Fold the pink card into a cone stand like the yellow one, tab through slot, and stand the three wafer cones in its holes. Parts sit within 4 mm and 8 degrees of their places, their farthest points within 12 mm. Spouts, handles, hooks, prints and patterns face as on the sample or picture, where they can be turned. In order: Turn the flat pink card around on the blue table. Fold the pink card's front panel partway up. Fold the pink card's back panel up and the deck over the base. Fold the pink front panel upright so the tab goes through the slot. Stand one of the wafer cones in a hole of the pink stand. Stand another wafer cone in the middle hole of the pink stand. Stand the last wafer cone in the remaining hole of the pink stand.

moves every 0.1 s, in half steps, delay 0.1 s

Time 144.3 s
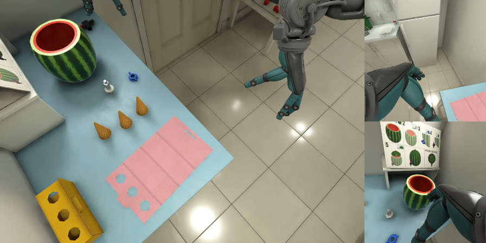C567 R439623401504597474401507508096t515488623i521606624m504606625r487607622e451591501 L557620321457589487426474562096t515512623i521394624m504394625r487393622e648565353

hold
B504500503
B516500510
B531499519
B545499527
B554498532
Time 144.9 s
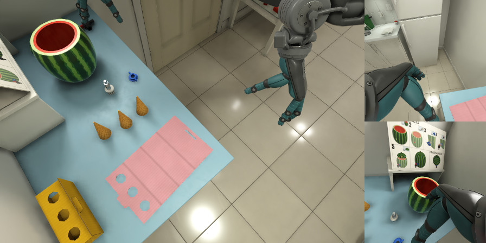C567 R436624390505597475400507505096t515488623i521606624m504606625r487607622e445591493 L557621314458589485423474559096t515512623i521394624m504394625r487393622e647565351

B558496535
B556495534
B549495531
B538495524
B524496515
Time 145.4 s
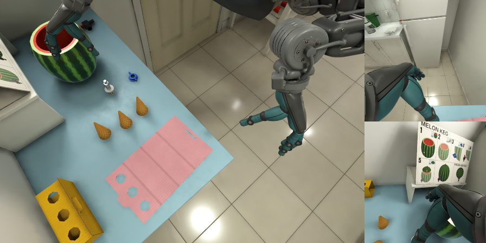C567 R423623354508597475401506492096t515488623i521606624m504606625r487607622e421591458 L553620293460589480417474549096t515512623i521394624m504394625r487393622e639565341

hold
hold
hold
hold
hold
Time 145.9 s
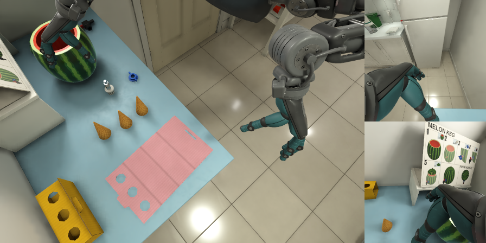C567 R423624350509597476401507491096t515488623i521606624m504606625r487607622e417591450 L553621292460590480416474548096t515512623i521394624m504394625r487393622e637565340

hold
hold
hold
Lr500503501
Li501500500m501500500r500525500
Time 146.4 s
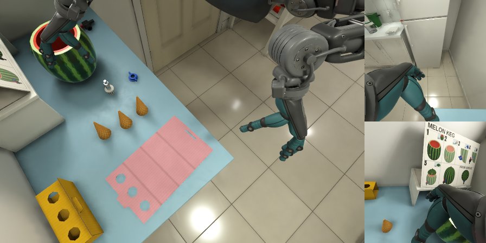C567 R422623350509597475401507491096t515488623i521606624m504606625r487607622e417591450 L553620291460589479416474548096t515512623i521394624m504394625r487393622e637565340

Li502500500m502500500r501555484
Li502500500r502557458
Lr502535447
Lr501509466
Lr501501486
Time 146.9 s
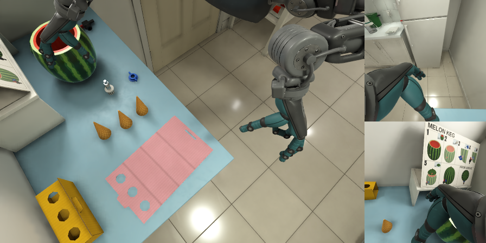C567 R422623350509597475401507491096t515488623i521606624m504606625r487607622e417591450 L553620291460589479416474548096t515512623i523395624m506394625r489460574e637565339

Lr501500496
hold
Rr500498500 Lr500500499
Ri501500500m501500500r500475500
Ri502500500m502500500r501445484
Ri502500500r502442458
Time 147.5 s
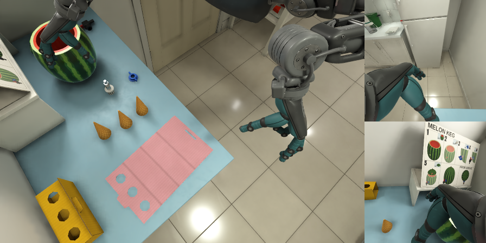C567 R422623350509597475401507491096t515488623i521606624m504606625r487598622e417591450 L553620291460589479416474548096t515512623i523394624m506394625r490459566e637565339

Rr502465447
Rr501491466
Rr501499486
Rr501500496
hold
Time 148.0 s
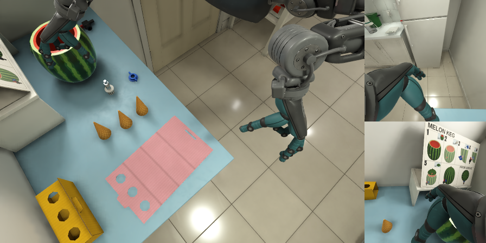C567 R422623350509597475401507491096t515488623i523606624m506606625r490541568e417591450 L553620291460589479416474548096t515512623i523394624m506394625r490460566e637565339

Rr500500499 L507500493500498502500
L522498478499492506500
L542498460499484510500e527528507
L560504444501478512500e537538510
L573514435500474516500e543556511
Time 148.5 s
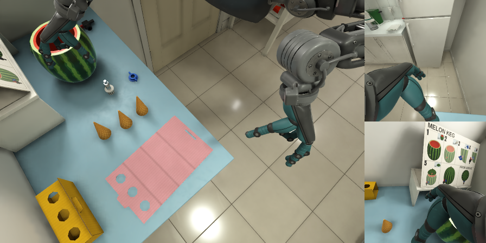C567 R422623350509597475401507491096t515488623i523606624m506606625r490540566e417591450 L557620287458588477415470543096t515512623i523394624m506394625r490460566e640568340

L582528430502472518500e545574509
L579546434504472521500e540586506
L571562439508474519500e528592501
L554576447508478517500e515596495
L533584457509482515500e503592492
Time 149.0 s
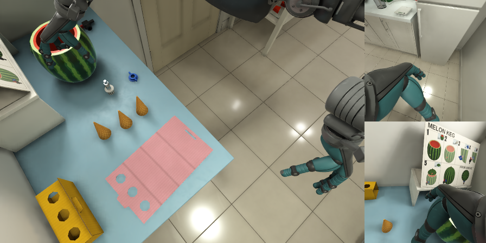C567 R422624350509597475401507491096t515488623i523606624m506606625r490540566e417591450 L577629269450581469414454520096t515512623i523394624m506394625r490460566e651589342

L511582467509486513500e493582487
L498574476509492509500e487570489
L486558482507496507500e481554486
L487544491506498505500e485540490
L490522495502498502500e489522493
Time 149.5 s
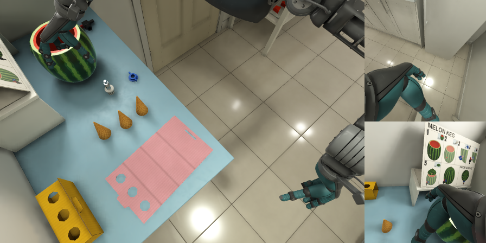C567 R422623350509597475401507491096t515488623i523606624m506606625r490540566e417591450 L579649260444578470418443506096t515512623i523394624m506394625r490460566e649609339

L498510498
hold
hold
hold
R514512501501502494500t500506501i500491501m500493500 L480500502498504498500
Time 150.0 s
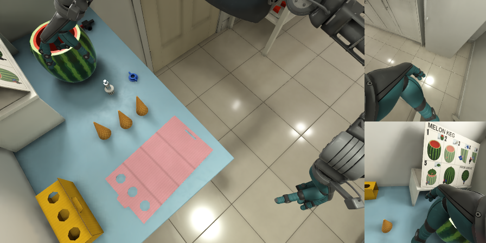C567 R422624350509597475401507491096t515488623i523606624m506606625r490540566e417591450 L578652260444577471418443505096t515512623i523394624m506394625r490460566e648612338

R530526505501504486500t500512501i500485501m500488500 L457498504494508495500
R552544507504504478500t500513501i500487500m500488500 L427498507489512491500
R567558511505506470500t500512500i501489500m500488500 L405498508485514486500
R579564514508508465500t500512500i501488500m500488500 L391498509483516486500
R583562517508510465500t500513500i500488500m500488500 L389496509483518486500
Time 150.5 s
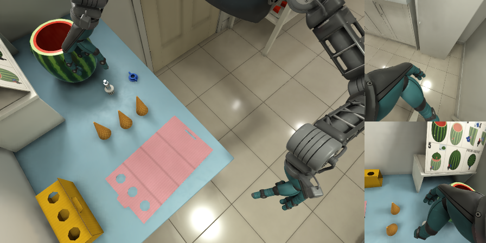C567 R435634352525594478403525496069t515504624i524587625m506590625r490540566e417595449 L561651261447579469415450518096t515512623i523394624m506394625r490460566e637624333

R585558519510510465500t500512500i500488500m500488500 L389496507483518486500
R586554523510512463500t500511500i500488500m501488500 L389498507483518486500
R584548525512512463500t500509500i500488500m501488500 L389498509483518486500
R586542525512512465500t500509500i500489500m500488500 L389498509483518486500e414508479
R586536525512512465500t500510500i500494500 L391496509481518486500e413502483
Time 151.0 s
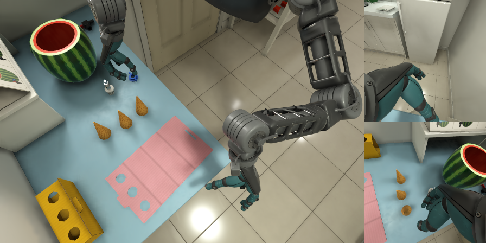C567 R460648358553583482417555509031t515522624i524567626m507570626r490540566e417604446 L531650263452580465415466539096t515512623i523394624m506394625r490460566e613633325

R584532527512512465500t500509500i500496500m500494500 L391496507481518486500e413500487
R581526529514512465500t500503499i499497499m500497499 L391498509483518486500e412498491
R580520526514512465500t501512496i499492498m500492497r500500498 L391498509483518486500e412492495
R580516526515514467500t500504499i500498499m500498499r500500499 L391496509483518486500
R578512526515514467500t501510498i499496499m500496499r500500498 L391496509483518488500
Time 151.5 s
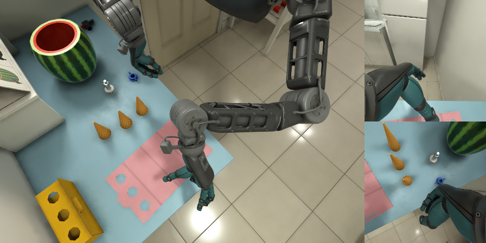C567 R483654365574565483440576526007t516536622i523557624m506559624r490540565e419614445 L502649265456581460419485557096t515512623i523394624m506394625r490460566e589632322

R576506526515514467500t499496502i500505501m500503502r500500501 L391498509483518488500
R572502526515514467500t500501500i500501500m500499500r500500501 L391498509485516488500
R570498523517514468500t499494502i501504501m500503501 L393498509487512491500e407474521
R568494521517516468500r500500501 L399496508489510493500
R566488519517516470500 L421496506492508495500
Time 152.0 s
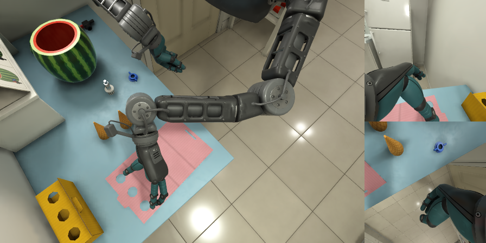C567 R503654372588543480469584545010t515535624i523560625m506560625r490540566e421623445 L473649267459579455428502569096t515512623i523394624m506394625r490460566e564628325

R558486518517514472500 L447500505494506495500
R535492512512508483500 L476500502496504498500
hold
R500498500500500498500
L500500500
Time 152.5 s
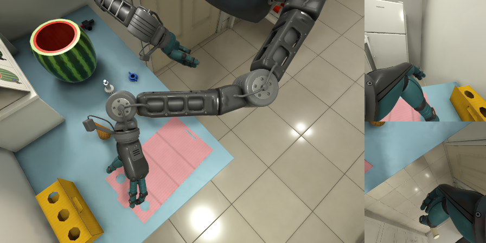C567 R513651375592531476487582555014t515532625i524561625m506561625r490540566e422628445 L463648268460579454431506572096t515512623i523394624m506394625r490460566e552624330

R500502500 L500502500
R500510500e498502500 L500510500e500508500
R500522498e498516500 L500522500e500522498
R500536500e498534500 L500538500e500538500
R500550502e500546502 L502550500e502546500
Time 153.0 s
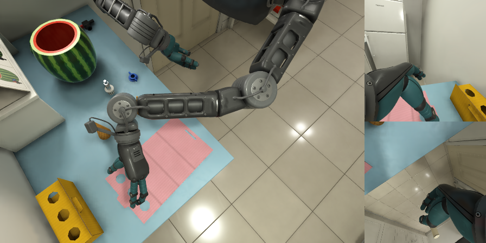C567 R513655374592531476487582555014t515532625i524561625m506561625r490540566e422629445 L463652268459579454431506572096t515512623i523394624m506394625r490460566e552626330

R500552500e502548502 L502552500e502546500
R500548500e502544502 L500548500e500544500
R500542500e500540500 L498542500e500542500
R500542500e500542500 L498542500e500544500
R500542500e500544500 L500542500e500544500
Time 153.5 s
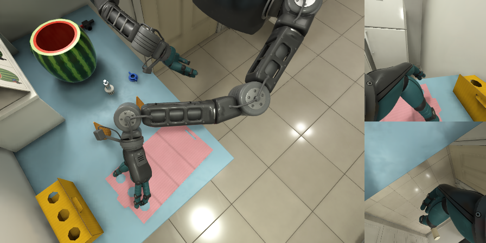C567 R513668374592530476487582555014t515532625i524561625m506561625r490540566e422641446 L463665268459579454431506572096t515512623i523394624m506394625r490460566e552638330

R500542500e500542500 L502542500e500542500
R500536500e500538500 L500536500e500538498
R500522500e498530498 L500522500e500530498
hold
hold
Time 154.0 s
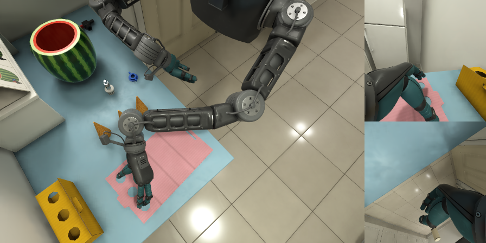C567 R513676375592531476487582555014t515532625i524561625m506561625r490540566e422652445 L463674268459579454431506572096t515512623i523394624m506394625r490460566e552649330

hold
hold
hold
R500502500
Re502496502 L500502500e500494502
R500502500e502488504 Le500488502
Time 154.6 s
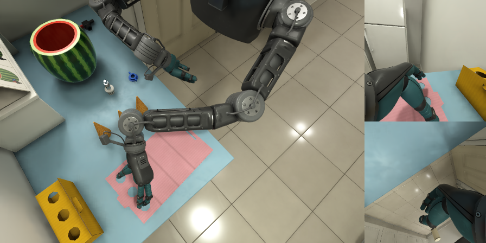C567 R513676374592531476487582555014t515532625i524561625m506561625r490540566e422652445 L463673268459579454431506572096t515512623i523394624m506394625r490460566e552649330

Re502482504 Le500484504
Re502484504 Le500486504
R500500500e502486504 L500500500e500486504
Re502490502 Le500490502
hold
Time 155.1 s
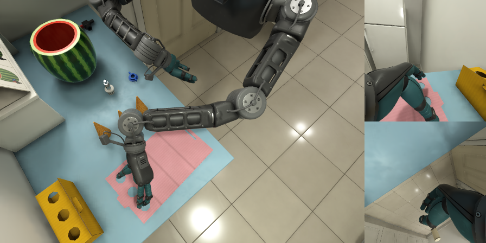C567 R514676375592530476487582555014t515532625i524561625m506561625r490540566e423648446 L463673268459579454431506572096t515512623i523394624m506394625r490460566e552645331

hold
hold
hold
R521490506507508489500 L498512500
R545482513514514477500 L496528498
R555478514519516472500 L496542500
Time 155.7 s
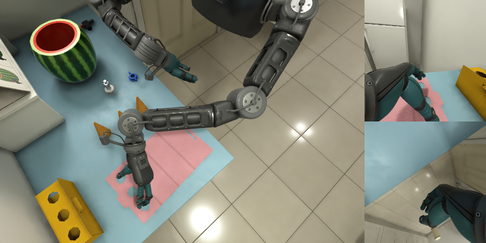C567 R515676375592528474491582557014t515532625i524561625m506561625r490540566e423649447 L463674268459579454430506572096t515512623i523394624m506394625r490460566e552645331

R553474512521516470500 L498544500
R545472509521516472500 L498532500500500502500
R541472508521516472500 L500516500
R540472506521516472500 L502506502500506500500
R538472504523518472500 L506506505500514500500
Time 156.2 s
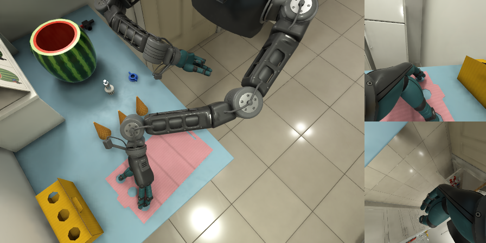C567 R528668377593510463521568571014t515532625i524561625m506561625r490540566e426656448 L462683268459578454430506572096t515512623i523394624m507393625r490460566e551648333

R534470502523518472500 L507506507500526500500
R532470499523516474500 L511504511502536500500
R528468497523516474500 L514504516502540500500e575512472
R525468495523516474500 L516504520502540500500t498500500m499503501e575506474
R521470496525516474500 L517506528502540500500t498500500e577504478
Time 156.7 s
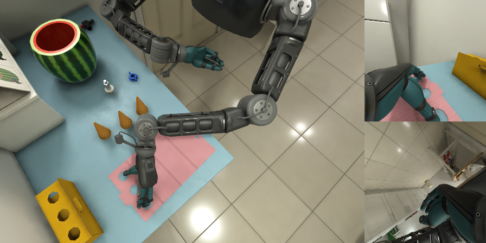C567 R537659377586497450546543577014t515532625i524561625m506561625r490540566e429662450 L464683270449578464449506586096t516512623i523394624m507392625r490460566e565652328

R519470496525516474500 L519506534502542500500t497500500m499504501
R517472492525516474500 L522504536502542500500
R513476489525516474500 L522504536502540500500m499505501
R509476487525516474500 L522506536500540500500m498505501
R505476486525516476500 L522506536500542500500
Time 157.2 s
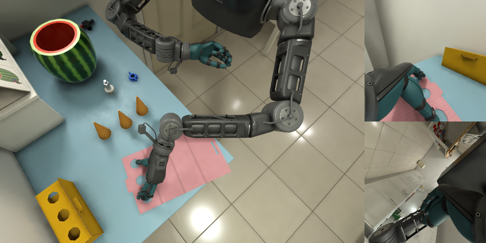C567 R541651374576492436565512575014t515532625i524561625m506561625r490540566e432668452 L468683279440578485483506598096t515512623i523394624m507393625r490460566e584652323

R505476486525516476500 L523506535502542498500
R506478484527516477500 L523506535502540498500t497500500e557480494
R502480484527516477500 L522506536502540500500
R498484484527516477500 L522506536502542500500
R496490483527516477500 L524506537502542498500
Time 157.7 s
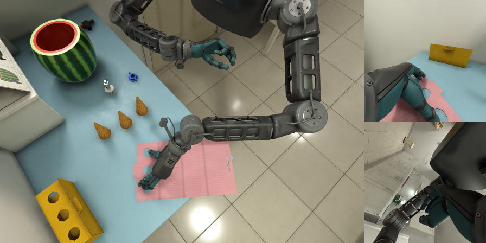C567 R542645369564493423574479564014t515532625i524561625m506561625r490540566e435671454 L474683288438579507520507598096t516512623i523394624m506394625r490460566e599649322

R494492481527516477500 L525506535502540498500
R492492481526516479500 L523506535502540500500t497501500
R490492481526516479500 L523506535502542500500
R490494481526516479500 L525506535500542498500
R490496481526516479500 L525506533500540498500
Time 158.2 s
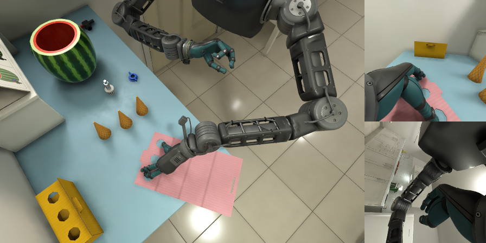C567 R539643363551502414575450543014t515532625i524561625m506561625r490540566e436674456 L480683297445578529554506584096t514513623i523394624m506393625r490460566e609643321

R488502481528518479500 L525506533502540498500
R486508482528518479500 L527506531502542498500t499500500m499504501
R484512484528516481500 L527506531502542498500
R482514484528516481500 L529506531502542498500
R482514484528518481500 L529506531502542500500
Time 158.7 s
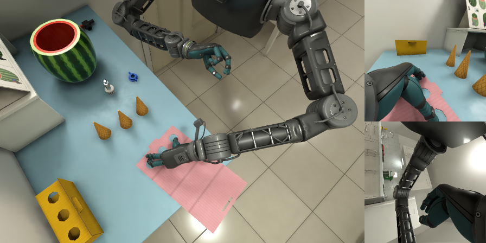C567 R535644357539517410567428516014t515532625i524561625m506561625r490540566e436674456 L487683305460579546581506559096t514512623i523394624m506393625r490460566e613641321

R482516484528518481500 L531506529502542500500t500501500
R481516486528518481500 L533506528500542498500e494506499
R481518486528518481500 L536506524500542498500e490502497
R481522490528518481500 L538506524502542498500
R481528494528518483500 L538506524502542498500m499504500
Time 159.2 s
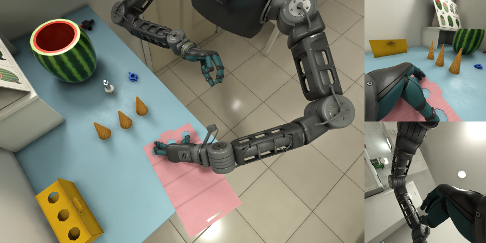C567 R530649353529535411553417485014t515532625i524561625m506561625r490540566e436673457 L496683312479579558596507526096t516512623i523394624m506394625r490460566e613643322

R480534500530518483500 L540506522500540498500
R480534502530520485500 L542506520500540498500
R480536500530520485500e502502502 L542506520500542498500t498500499
R480536500530518485500 L544506519500542498500m499502501
R478534500530518485500 L544504519500542498500
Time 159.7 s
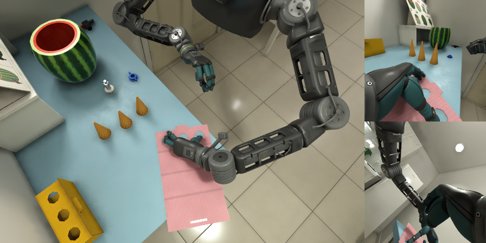C567 R524659352521554419535418454014t515532625i524561625m506561625r490540566e437675458 L506683317501579561599507490096t515513623i523394624m506394625r490460566e610644322

R480532500528518485500 L544504521500542496500
R486526501521514488500 L546504519500542496500
R492518501515510493500 L548506519500542498500t500501499
R496508502508506497500 L550506519500542498500t500501500e492494497
L556504522500540496500t501500500e502490498
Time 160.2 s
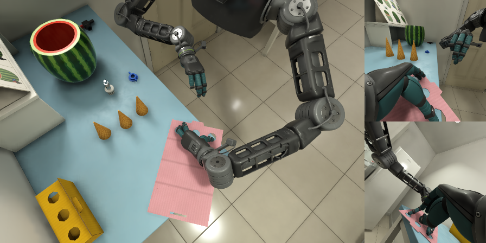C567 R519667353518569430518427434014t515532625i524561625m506561625r490540566e438676459 L519683321523579557589507455096t514512622i523394624m506393625r490460566e607644321

L566502525500538496500t501500500
L570502525500534498500t500500501
L560502520500526498500m499504501
L543498514498518498500
L521490508498510498500
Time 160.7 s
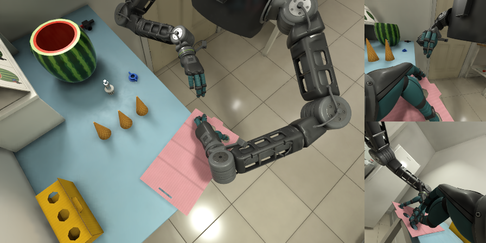C567 R519667353518570431517428432014t515532625i524561625m506561625r490540566e438676459 L535683326539579547571507430096t515512623i523394624m506395626r490460566e611643321

L506480501
L495472485502496504500m501498500
R502502498 L487468471501488510500t500494501i500507501m501504499
R511504487 L481472452502480516500t500488501i500515501m501510499
R523508474 L476478437502474522500t500487501i500514500m500511499
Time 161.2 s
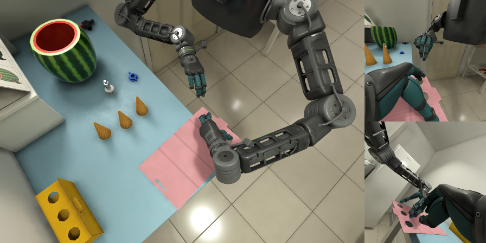C567 R519667353518570430517428432014t515532625i524561625m506561625r490540566e438677459 L536677324537580547571508430096t515511623i523397625m506397626r490460566e613641321

R541514456 L475482429503472524500t500487500i501511500m500512500
R554520441e549518437 L473484429502472524500t500488500i501512500m500512500e494496497
R563522432e558516430 L473484429502472524500t500488500i500506500m500512500e494496497
R566520430e563514432 L473484429501470526500t500495500i500505500m500505500
R565522432e565512438 L473486431501470526500t500496500m500503500
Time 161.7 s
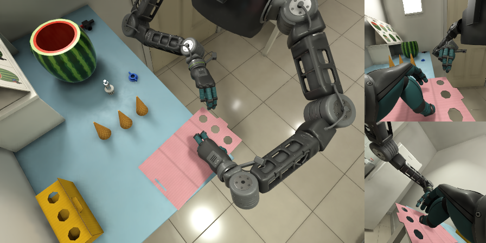C567 R530671340518570431517428432014t515532625i524561625m506561625r490540566e449681445 L528672306506583555582527450057t515490624i524418625m506417625r490460566e612640321

R561520436 L473486433502472524500t500497500i500503500m500502500r500500499
R545516450 L471486433503472524500t501488499i499507499m500506499r500500497
R529510469 L471488431502470524500t500497500i500502500m500502500r500501500
R514506485 L471488433501470526500t500502500i500498500m500499500r500500501
L473488435501470526500
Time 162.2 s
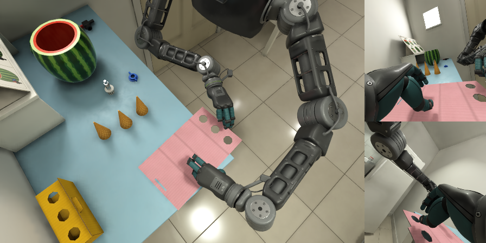C567 R544676325518570431517428432014t515532625i524561625m506561625r490540566e464683432 L519668287472579554584547474042t515480624i523424625m506423625r490460565e607643321

L471488435502470524500t500503500
R498500502 L471486433502472524500
L471486433503472524500
L472488439502472524500
R500500500 L482494462501482514500
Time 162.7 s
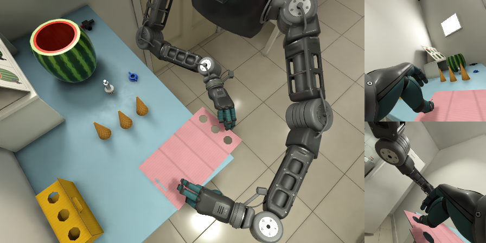C567 R545676325518570430517428432014t515532625i524561625m506561625r490540566e464683432 L510664269441568544574567497049t515485624i524421625m506421625r490460566e599646320

hold
hold
hold
L490500477501488510500e483514504
L479502454502476522500e467522509
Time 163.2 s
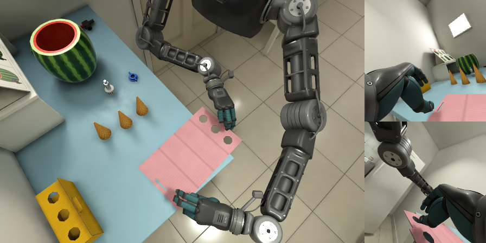C567 R545676325518570431517428432014t515532625i524561625m506561625r490540566e464683432 L507663264434564539570571503049t515485624i524421625m506421625r490460566e596647321

L478522460503472524500e476538518
L488540477502472522500e495556526
L499546492502478518500e503558528
L502538498501484512500e502546524
L500520500499492506500
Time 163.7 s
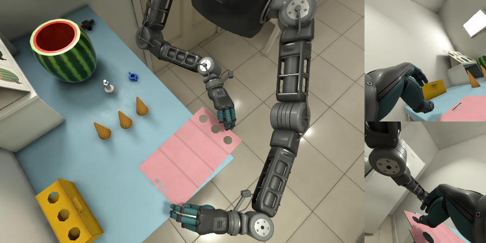C567 R545676325518570431517428432014t515532625i524561625m506561625r490540566e464683432 L503669255415548523552583519049t515485624i524421625m506421625r490460566e592658325

L498506500500498502500
hold
hold
hold
hold
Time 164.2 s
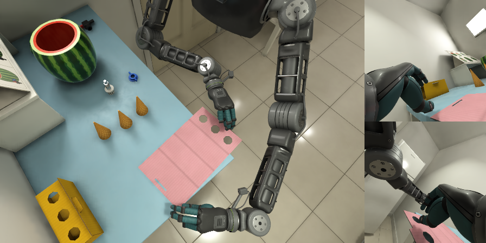C567 R545676325518570430517428432014t515532625i524561625m506561625r490540566e464683432 L503671255413546520549585520049t515485624i524421625m506421625r490460566e592661327

R496510500 L509506495
R494522501 L517512490
R494530501 L517516494
R496530502 L508516501
R498522502 L488512515
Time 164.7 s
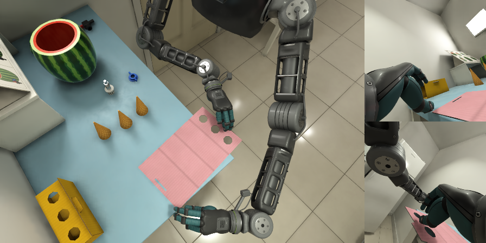C567 R544680325518570430517428432014t515532625i524561625m506561625r490540566e464684434 L505673253413546520549585520049t515485624i524421625m506421625r490460566e591660327

R498514500 L471506529
Re496498500 L469502531
R500502500 L478500522
R500492500
R500482498 L498500502
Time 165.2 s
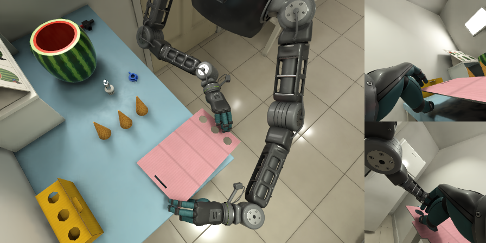C567 R543684325518570430517428432013t515533624i524561625m506561625r490540566e464685436 L500675259413546520549584520050t515485624i524421625m506421625r490460566e593665330

R493472489
R484466478
R467470454
R451474433e474460461
R440478417e472452457
